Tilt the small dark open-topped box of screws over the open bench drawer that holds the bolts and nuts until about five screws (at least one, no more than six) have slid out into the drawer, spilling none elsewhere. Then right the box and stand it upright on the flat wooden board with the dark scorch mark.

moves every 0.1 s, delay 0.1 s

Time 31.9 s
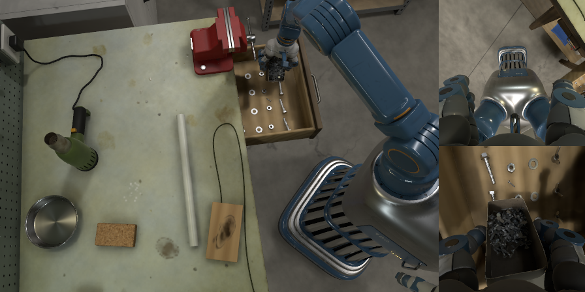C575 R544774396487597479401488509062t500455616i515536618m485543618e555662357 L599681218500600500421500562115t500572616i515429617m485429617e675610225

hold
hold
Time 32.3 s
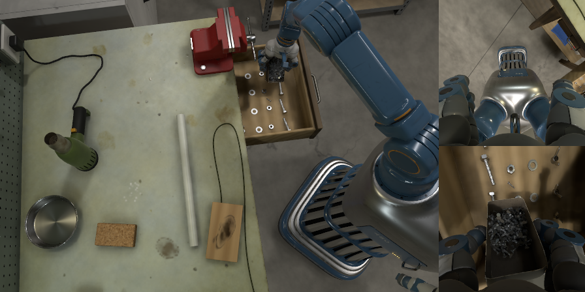C575 R544774395486597480401488510062t500455616i515536618m485543618e555662356 L599681218500600500421500562115t500572616i515429617m485429617e675610225

hold
R502496498495500499500
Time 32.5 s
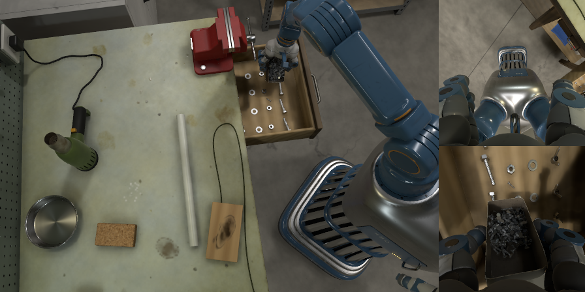C575 R544773395486597480401488509062t500455616i515536618m485543618e555662357 L599681217500600500421500562115t500572616i515429617m485429617e675610225

R503494497490500499500
R504491495487500499500e501511507
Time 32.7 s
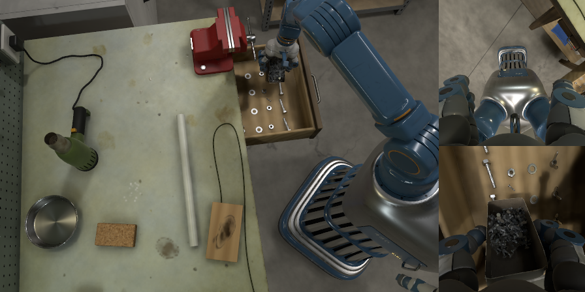C575 R544773395487596475401489510062t500455616i515536618m485543618e555662357 L599681217500600500421500562115t500572616i515429617m485429617e675610225

R505489493484500499500
R506488491482500499500
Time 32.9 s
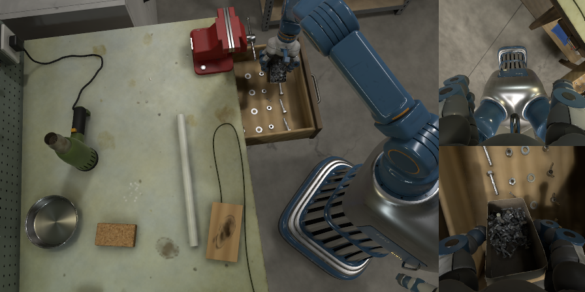C575 R545771393488593464401491511062t500455616i515536618m485543618e555664358 L599681218500600500421500562115t500572616i515429617m485429617e675610225

R506488489482500498500
R506486482482501498500
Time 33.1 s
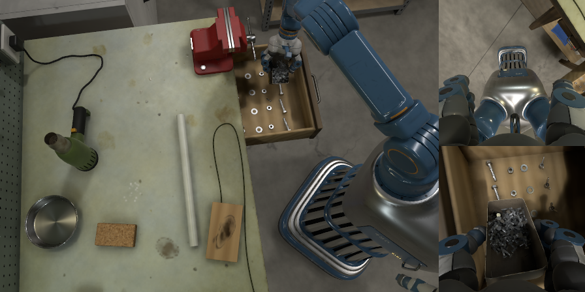C575 R547769391488587452401494512062t500455616i515536618m485543618e557668361 L599681217500600500421500562115t500572616i515429617m485429617e675610225

R507483474483501499500
R507481464485500499500
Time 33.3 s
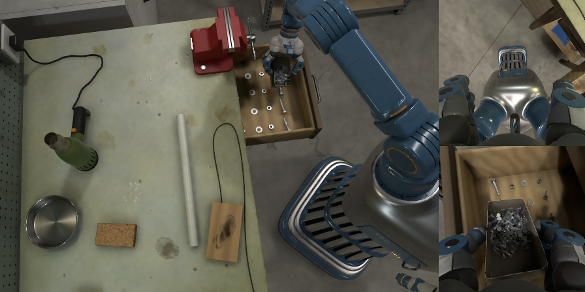C575 R548766387489580440401497514062t500455616i515537618m484543618e558670362 L599681218500600500421500562115t500572616i515429617m485429617e675610225

R506480456486500499500
R505479453486500499500
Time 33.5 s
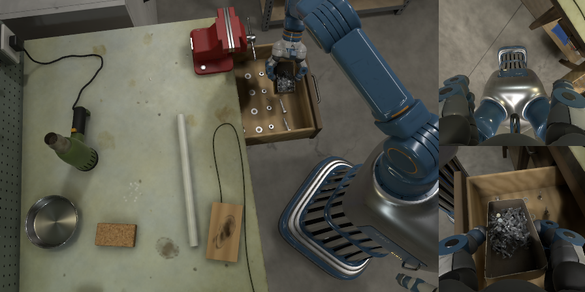C575 R549762378490573432401499514062t500455616i515537618m484543617e558668362 L599681218500600500421500562115t500572616i515429617m485429617e675610225

R504479454487500499500
R500480454489500499500
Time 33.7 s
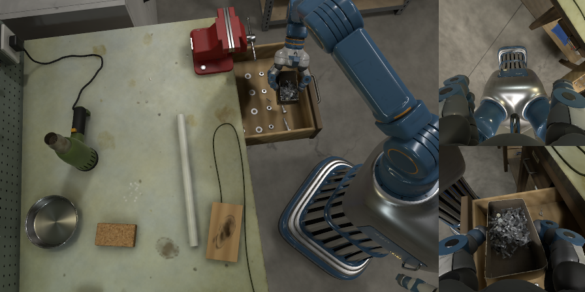C575 R550758367490565425401501514062t500455616i515537618m484543617e557663360 L599681217500600500421500562115t500572616i515429617m485429617e675610225

R495481453491501500500
R488482454493501500500t500525493i501478493
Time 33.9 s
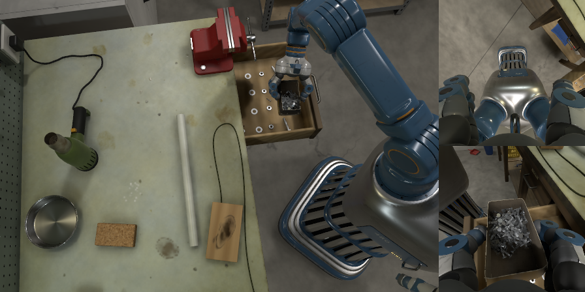C575 R550753357490559420401503515062t500455616i515537618m484543617e557659357 L599681218500600500421500562115t500572616i515429617m485429617e675610225

R483484455495502500500
R480485455496502500500
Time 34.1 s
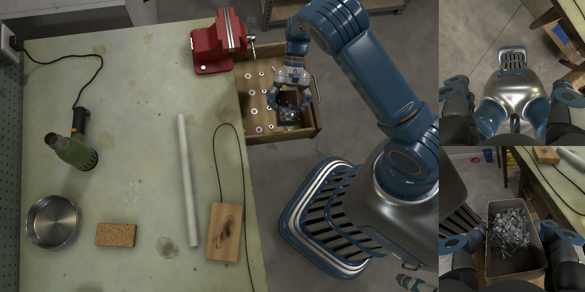C575 R546750347489556418401503516062t500455616i515537618m484543617e556654353 L599681217500600500421500562115t500572616i515429617m485429617e675610225

R478485456497502500500
R477486457498503500500
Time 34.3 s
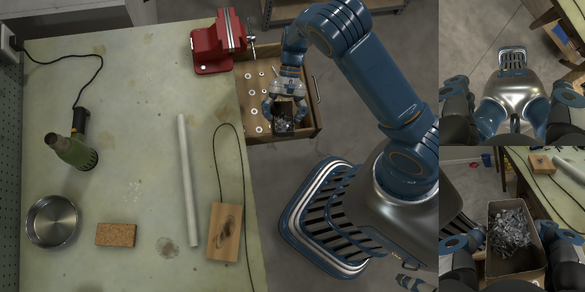C575 R542747337487554417402504517062t500455616i515537618m484543617e555650349 L599681218500600500421500562115t500572616i515429617m485429617e675610225

R478487457498503500500
R478488456498502500500
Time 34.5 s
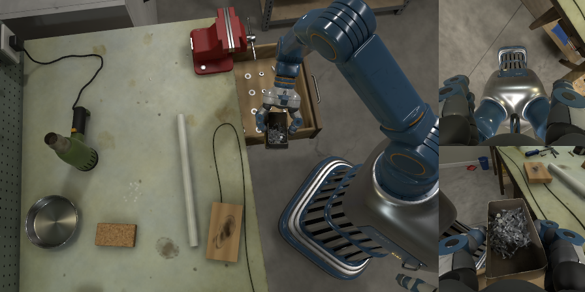C575 R536744327485553416402504520062t500455616i515537618m484543617e554646344 L599681217500600500421500562115t500572616i515429617m485429617e675610225

R478489456498503500500
R477490456499503500500
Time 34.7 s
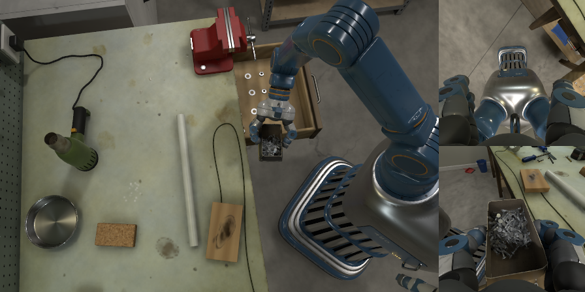C575 R531742317484552416402504521062t500456616i515537618m484543617e554642340 L599681217500600500421500562115t500572616i515429617m485429617e675610225

R477492456499503500500
R477494456499503500500
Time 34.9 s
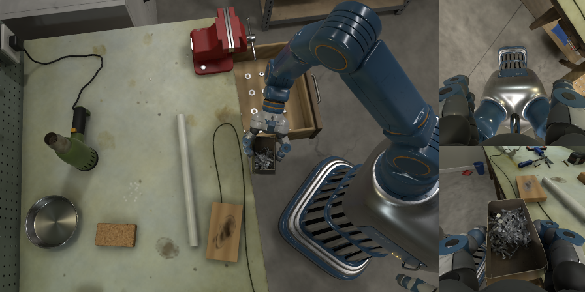C575 R526740307482551416403504523062t500456616i515537618m484543617e553640336 L599681217500600500421500562115t500572616i515429617m485429617e675610225

R478495456500503500500
R477495456500503500500
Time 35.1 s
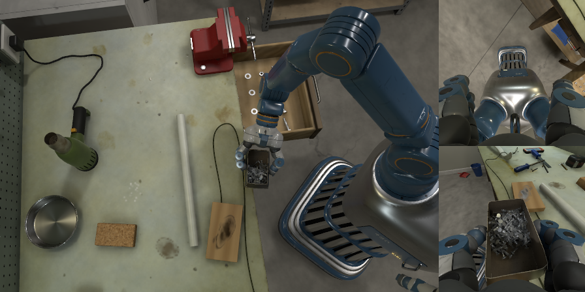C575 R520739297480551416403505526062t500456616i515537618m484543617e552638332 L599681217500600500421500562115t500572616i515429617m485429617e675610225

R478495455499504500500
R478496455500504500500
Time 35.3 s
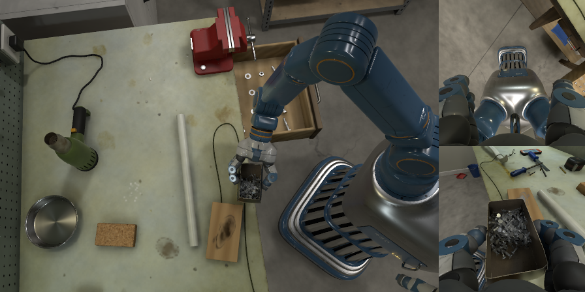C575 R515739287478551417404505528062t500456616i515537618m484543617e551638328 L599681217500600500421500562115t500572616i515429617m485429617e675610225

R477497456500503500500
R477501457500503501500m502486497
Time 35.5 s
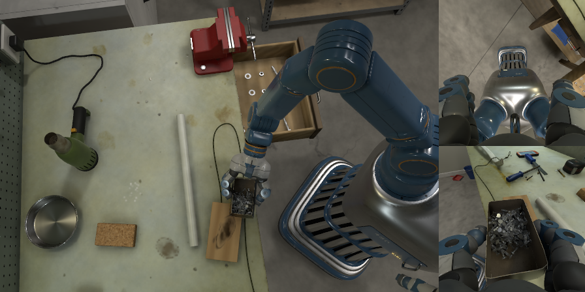C575 R510738277476551418405505531062t500456616i515537618m484543617e550637325 L599681217500600500421500562115t500572616i515429617m485429617e675610225

R478506459
R482512467
